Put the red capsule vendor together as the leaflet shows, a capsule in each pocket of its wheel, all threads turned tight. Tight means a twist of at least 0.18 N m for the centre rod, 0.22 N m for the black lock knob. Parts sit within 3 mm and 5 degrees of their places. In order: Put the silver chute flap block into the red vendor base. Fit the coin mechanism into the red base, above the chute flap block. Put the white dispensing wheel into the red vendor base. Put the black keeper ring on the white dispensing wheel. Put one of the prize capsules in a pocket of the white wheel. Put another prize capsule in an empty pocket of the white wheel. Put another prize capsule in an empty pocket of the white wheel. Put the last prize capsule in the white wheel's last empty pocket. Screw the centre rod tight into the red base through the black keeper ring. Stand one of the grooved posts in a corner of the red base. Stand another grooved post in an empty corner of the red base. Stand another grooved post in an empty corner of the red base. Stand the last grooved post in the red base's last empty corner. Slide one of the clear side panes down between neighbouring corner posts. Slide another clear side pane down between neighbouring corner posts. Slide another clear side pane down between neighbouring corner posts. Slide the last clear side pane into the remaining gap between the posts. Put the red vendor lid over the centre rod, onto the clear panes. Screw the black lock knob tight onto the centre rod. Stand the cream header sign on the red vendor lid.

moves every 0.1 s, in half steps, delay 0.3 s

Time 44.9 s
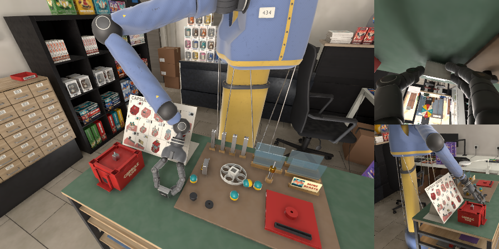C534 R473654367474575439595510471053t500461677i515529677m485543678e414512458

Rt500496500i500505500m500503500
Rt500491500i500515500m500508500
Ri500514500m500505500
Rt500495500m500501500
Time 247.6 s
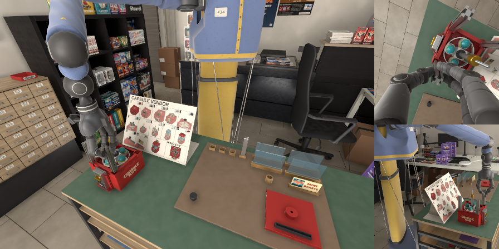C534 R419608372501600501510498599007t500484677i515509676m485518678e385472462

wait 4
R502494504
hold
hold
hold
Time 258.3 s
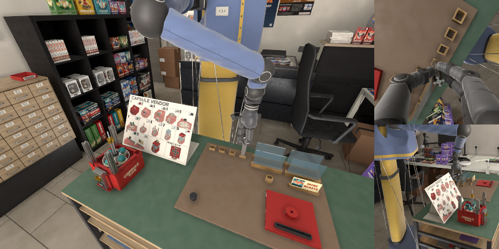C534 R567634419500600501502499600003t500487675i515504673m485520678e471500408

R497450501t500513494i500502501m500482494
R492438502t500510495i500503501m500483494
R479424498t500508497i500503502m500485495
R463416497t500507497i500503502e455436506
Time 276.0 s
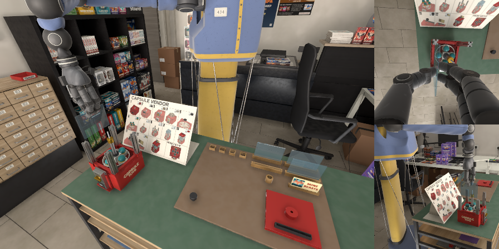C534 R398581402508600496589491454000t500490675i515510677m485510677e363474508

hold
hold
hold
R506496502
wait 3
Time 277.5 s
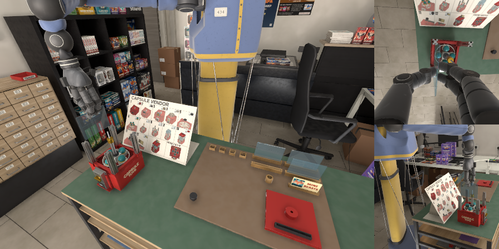C534 R398582402508600496589491454000t500490675i515510677m485510677e363474508

R501506503t500527485m500477488
R503506502
R503506502
R503502502
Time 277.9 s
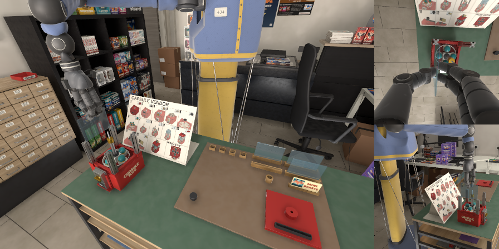C534 R398584402507600496589492455000t500490675i515510677m485510677e363474507

hold
hold
R502500504
R503520502
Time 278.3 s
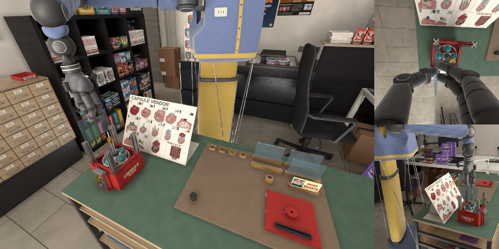C534 R398586402507600496589492455000t500490675i515510677m485510677e363475507

R502542501
R502554501
R501558503
R502554504500500500500e503510481
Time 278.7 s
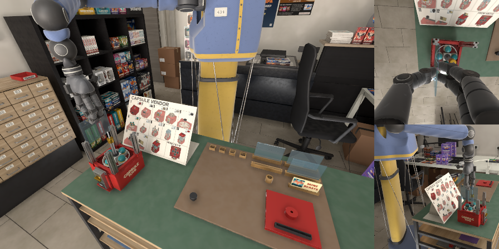C534 R399590402507600496589492455000t500490675i515510677m485510677e363475506

R502550504
R503542502
R502532504
R502520504
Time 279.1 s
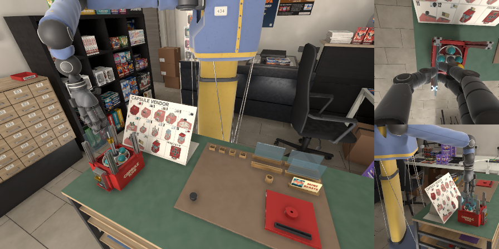C534 R398602402507600497589492455000t500490675i515510677m485510677e364478503

R502512501
R502506501
R503502502
R502502504
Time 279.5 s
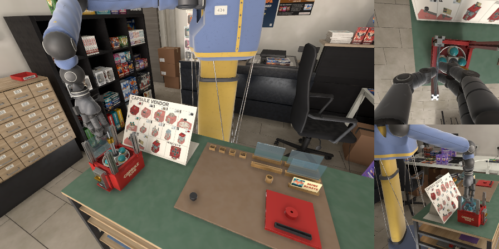C534 R398610402507600497589492455000t500490675i515510677m485510677e365480501

hold
hold
hold
R502496501
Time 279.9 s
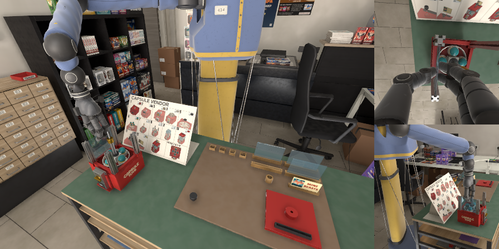C534 R398611402507600496589492455000t500490675i515510677m485510677e365480501

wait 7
Rt500520490i500484493m500483492
Rt500506498i500495498m500495498
Rt500499500i500501500m500501500
Rt500498500i500502500m500502500
Rt500497500i500503500m500503500
Rt500496500i500504500m500504500
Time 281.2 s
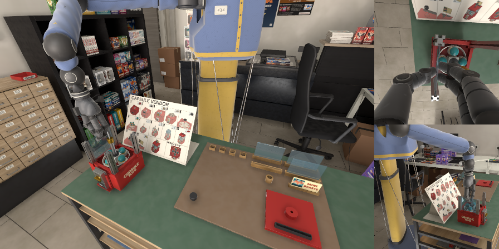C534 R398610402507600497589492455000t500489676i515511678m485511678e365480501

Rt500493500i500506500m500506500
Ri500504500
hold
hold
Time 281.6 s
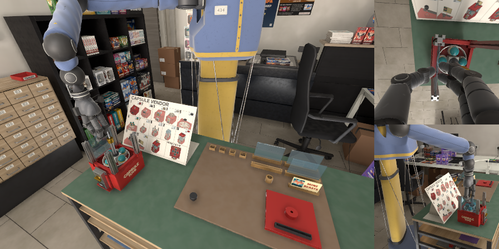C534 R398611402507600497589492455007t500485676i515515678m485514678e365480501

R502492504
R502482504
R505472503i500501500
R509458504
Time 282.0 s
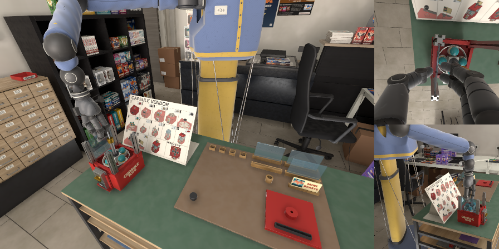C534 R398610402507600497589492455015t500480676i515518678m485518678e365480501

R519448503502498501500
R539440502502496501500
R561438502500494500500t500497500i500503500m500503500
R584446504500490500500
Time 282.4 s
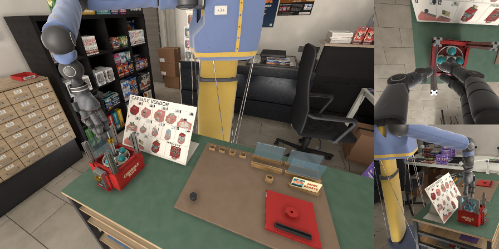C534 R399604402507600496589492455016t500480676i515518678m485518678e365479503

R605458505503484499500e512486460
R622476505503478499500e518488445
R629488505501474498500e524494439
R633500507501468498500e530498431
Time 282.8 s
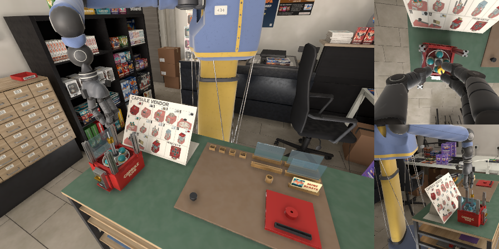C534 R414592403507600497592492461020t500478676i515521678m485521678e365477501

R633506507501466498500e534500424
R633510507501464498500e536504421
R633510507502464497500e547504416
R633508507502464497500
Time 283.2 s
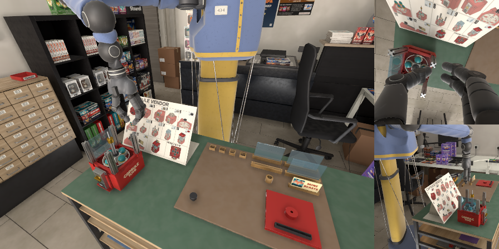C534 R442591404507600499598493482022t500477676i515521678m485521678e370475488

R633508507501464498500
R633510507499464497500e562510414
R633510507499464497500e568508413
R631510509501466498500e577510410
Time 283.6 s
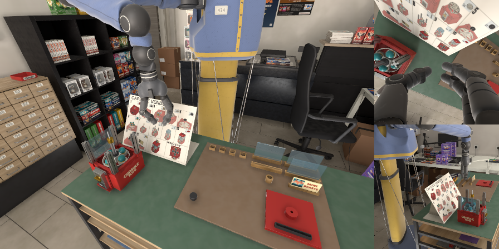C534 R471593404508600502599492509022t500477676i515521678m485521678e381475468

R631510509501464498500e585514413
R631510506501464498500e593512415
R631510506501464498500e598512419
R633510507501464498500
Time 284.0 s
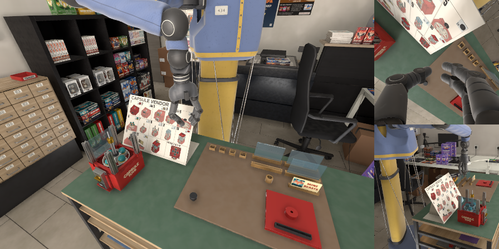C534 R500596406508600505593491536022t500477676i515521678m485521678e398477446

R631510509501464498500
R633508507499466497500e613510436
R633510507499466497500e619508441
R633512507501464498500e625512447
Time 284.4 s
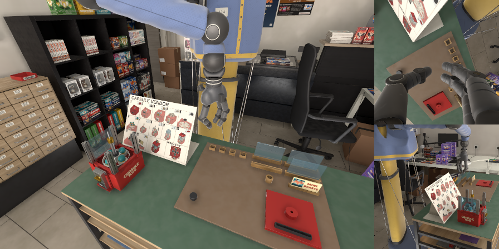C534 R528599406507599508579490560022t500477676i515521678m485521678e421479427

R631518509501466498500e624522456
R628518507499470497500e624518463
R625526507498472499500
R618540507498476499500
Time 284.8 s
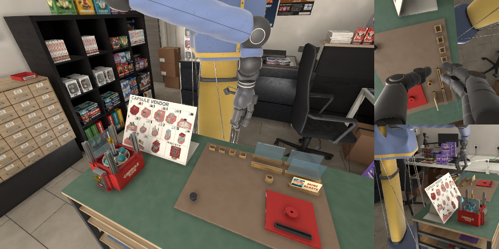C534 R557603407505599511560488579022t500477676i515521678m485521678e449481413

R604550507500482500500
R582558507498488499500
R560560504498494499500
R537554503e539534502
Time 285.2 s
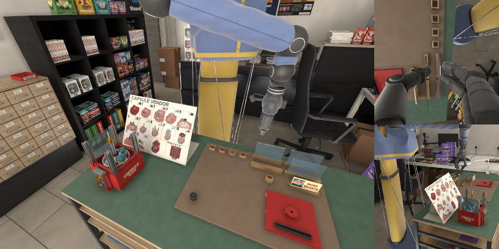C534 R584610408503599513543487589022t500477676i515521678m485521678e478486406

R519542503498500499500
R506526502
R503514502
R502506501
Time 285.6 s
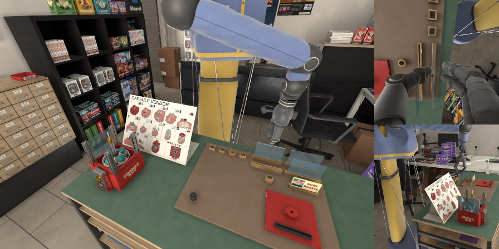C534 R595623409502599513539487591022t500477676i515521678m485521678e494495405

hold
hold
hold
hold
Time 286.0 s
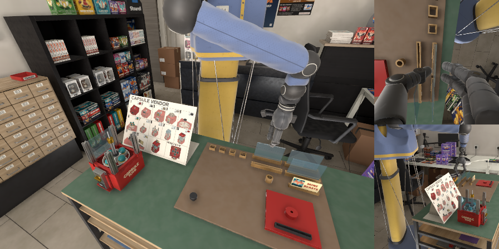C534 R596626409502599513539488591022t500477676i515521678m485521678e495498405

hold
R501500503
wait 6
R501516503499498497500
R501532503499498494500
R501534503498500496500
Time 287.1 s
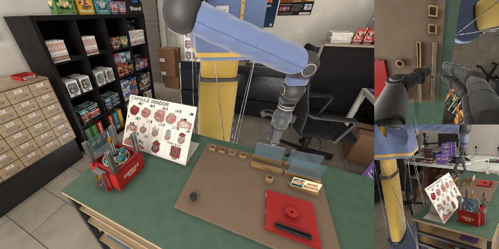C534 R596626409503599512539488591022t500477676i515521678m485521678e495498405

R502526501
R502518501
R502508501t500503500i500497500m500496500
Rt500504500i500496500
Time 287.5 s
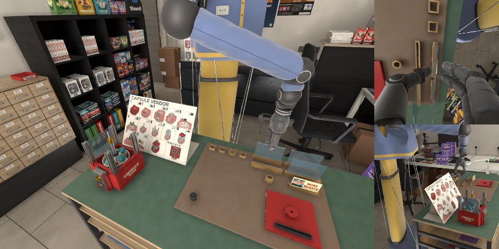C534 R596632409505599512538487592022t500477676i515521678m485521678e493502406

R502498504i500496500m500496500
Rt500504500i500496500m500495500
Rt500504500i500496500
R502498501i500496500m500495500
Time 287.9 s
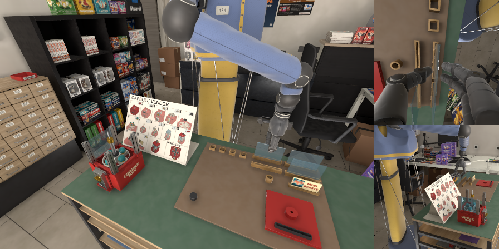C534 R596635409505599512538487592017t500479676i515519678m485519678e494504406

Rt500504500i500496500m500495500
Rt500504500i500496500m500495500
Ri500496500m500495500
Rt500501500i500496500m500499500
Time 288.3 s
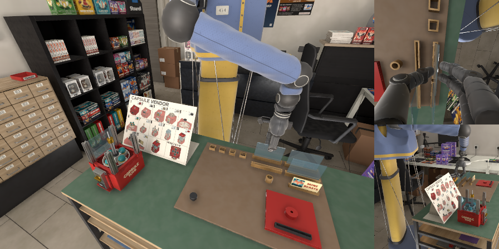C534 R596635409505599511538487592008t500484676i515515678m485514678e494504406

Rt500499500i500495500
Rt500505498i500497499m500495498
Rt500517492i500489495m500486494
Rt500528485i500482490m500478489
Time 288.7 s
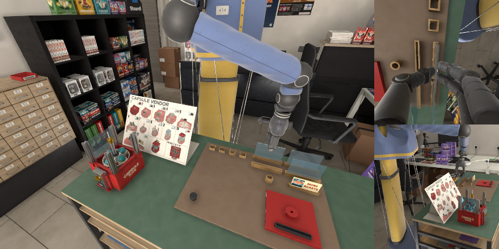C534 R596635409505599511538487592002t500486677i515511678m485510679e494504406

R502496501t500529483i500479488m500477488
R501482503i500479489m500477488
R501466503t500528484
R494452501
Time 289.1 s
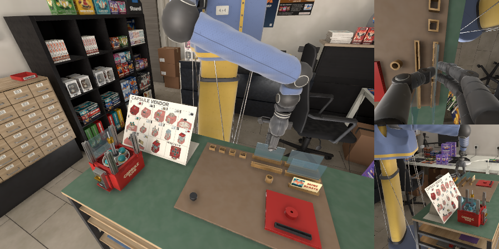C534 R596635409505599511538487592000t500488676i515509678m485509678e494504406

R486444500
R471432497e465452495
R451424494e446446498
R428424488e424442502
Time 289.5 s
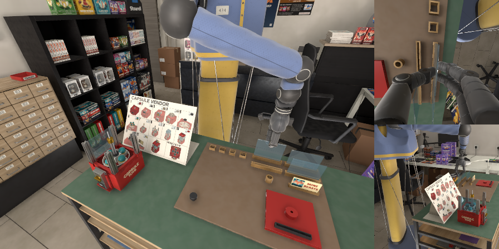C534 R595629409505599511538488591000t500489675i515509677m485509678e492500406

R408430486
R396436483
R387444482502502501500
R381454483
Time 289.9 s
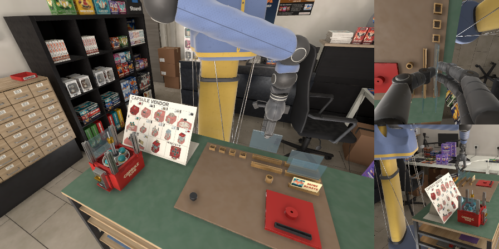C534 R584613407505599511538488592000t500489675i515509677m485509678e479488406

R380460482499502502500
R380464482e393464541
R380464482e402462545
R380464482501502503500e402470550
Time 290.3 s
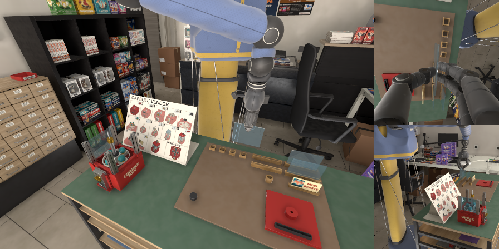C534 R559601403506599511539488591000t500489675i515509677m485509678e454479411

R380466482e404470553
R379466483e409472557
R380464482499502502500e407476563
R380466482e416480564
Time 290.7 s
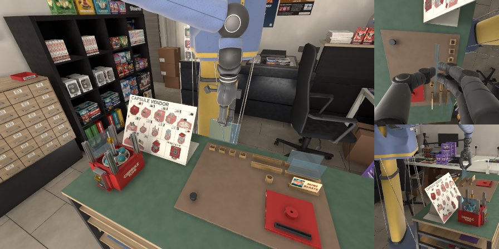C534 R532594399505599510540489591000t500489675i515509677m485509678e431471421

R380464482e419480566
R380462482501502503500e428480565
R380464482e432482565
R380466482499502502500e440488564
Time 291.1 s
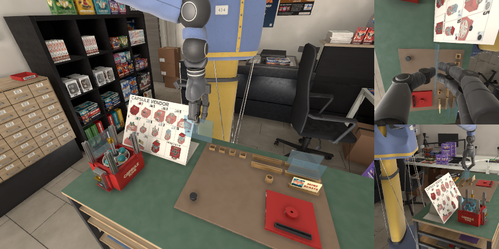C534 R504587395505599509542490590000t500489675i515509677m485509678e410465436

R380464482499502502500e442490565
R380464482e450488560
R380464482499502502500e458488556
R380464482498502503500e463490552
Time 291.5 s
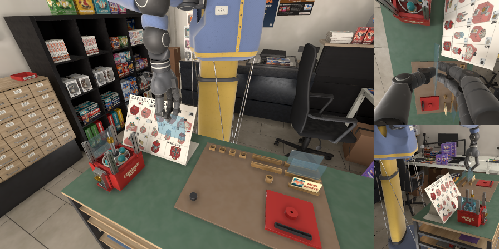C534 R477579390505599509543490590000t500489675i515509677m485509678e395461451

R379466483499502504500e465494549
R380472482e473498540
R380480482499502502500e479494534
R384496482e488482525
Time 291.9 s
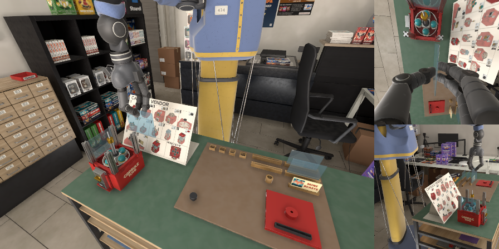C534 R449572386505600508544491589000t500489675i515509677m485509678e384458465

R393508484e494488513
R414526488e497510501
R436540491e499522494
R463542494e502524489
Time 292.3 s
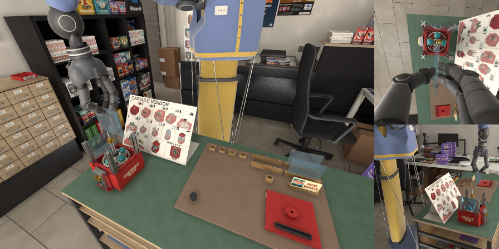C534 R422569382506600508545491589000t500489675i515509677m485509678e379456474

R482536498498500503500e503516492
R496524502e503516492
R502512504e503514492
R502504504e504508491
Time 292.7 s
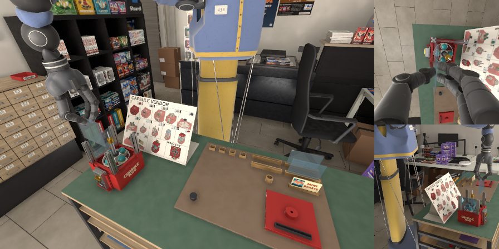C534 R407577379506600508545490589000t500489675i515509677m485509678e378458474

R503500502e503502495
Re503502495
hold
hold
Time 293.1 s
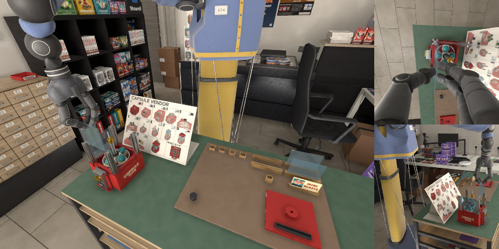C534 R405581379504600507545491589000t500489675i515509677m485509678e378460474

Rt500527485m500476487
hold
hold
hold
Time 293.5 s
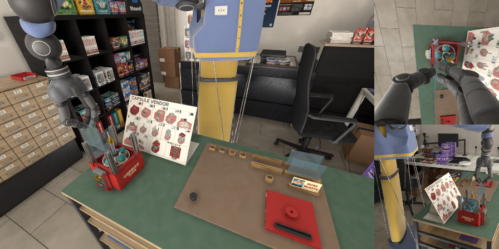C534 R406582379504600507545492589000t500489675i515509677m485509678e378460474

R505494503
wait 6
R502492504
R502488504498500499500
R502488504498500496500
hold
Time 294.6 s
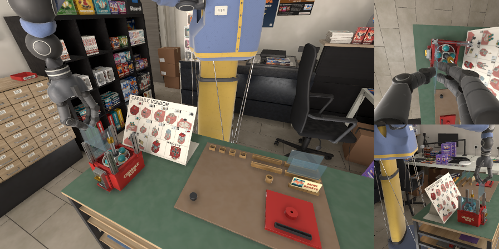C534 R406581379504600507545492589000t500489675i515509677m485509678e378459474

hold
R502496501
hold
hold
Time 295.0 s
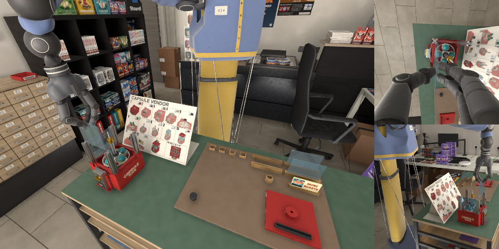C534 R406580380506600506545492589000t500489675i515509677m485509678e377459476

hold
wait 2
R502498504498502499500
R501502506
R499504504498502499500
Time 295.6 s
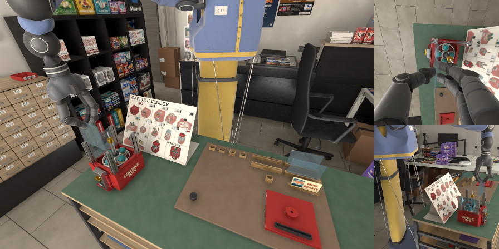C534 R406580379506600506545492589000t500489675i515509677m485509678e378459476

R501506503
R503506502
R503506502
R503506502
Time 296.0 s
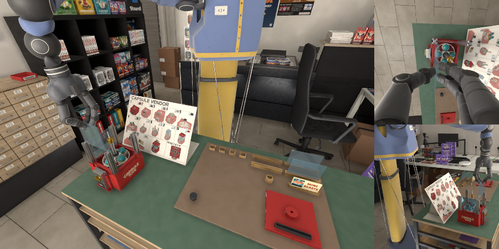C534 R406581380507600505546492588000t500489675i515509677m485509678e377460477

R502506504
R502502504
hold
hold
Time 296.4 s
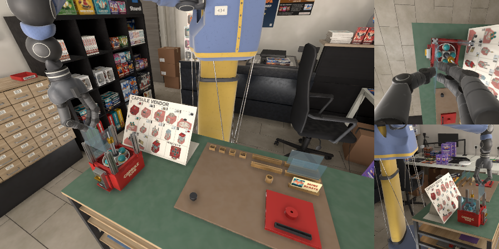C534 R406583380507600505546492588000t500489675i515509677m485509678e377461476

R503520502
R503546502
R503558502
R502556501
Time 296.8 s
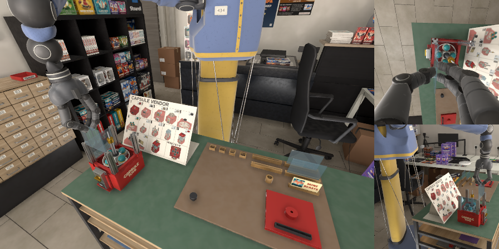C534 R405584380507600505546492588000t500489675i515509677m485509678e377462476

R502552501497498501500e509520482
R502548504
R505538503
R502532504
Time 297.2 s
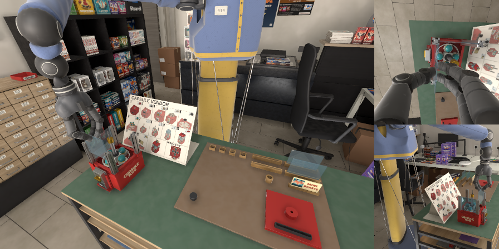C534 R406596380507600506546492588000t500489675i515509677m485509678e378467473

R502522504
R503512502
R503506502
R501502503
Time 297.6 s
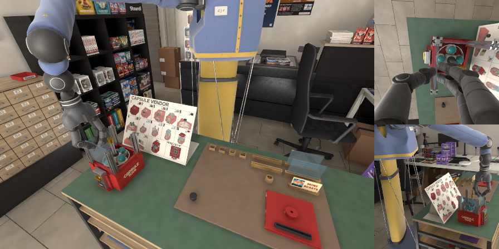C534 R406606380507600505545492589000t500489675i515509677m485509678e379470471

R501500503
hold
hold
R502496501
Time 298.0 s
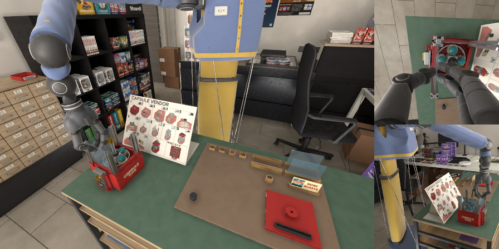C534 R406609380507600505545493589000t500489675i515509677m485509678e379471471

hold
hold
hold
Rt500524488i500480490m500478489
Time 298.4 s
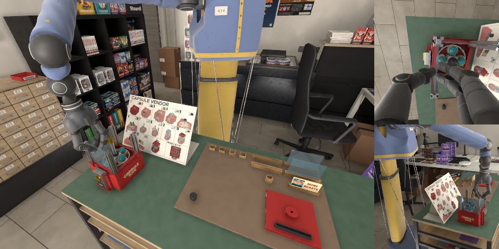C534 R406609380507600505545493589000t500489675i515509677m485509678e379472471

R502498504t500511495i500491496m500490495
Rt500499500i500501500m500501500
R503500502t500498500i500502500m500502500
R503500502t500497500i500503500m500503500
Rt500497500i500503500m500503500
Rt500494500i500506500m500507500
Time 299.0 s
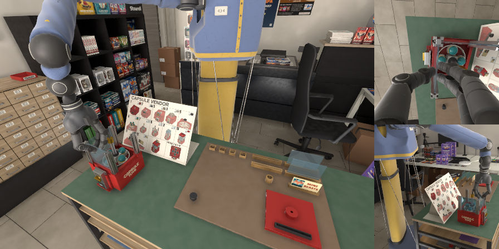C534 R406609380507600505545493589000t500487676i515510677m485510678e379471471

Ri500506500
Rt500496501
Rt500499501i500503501
hold
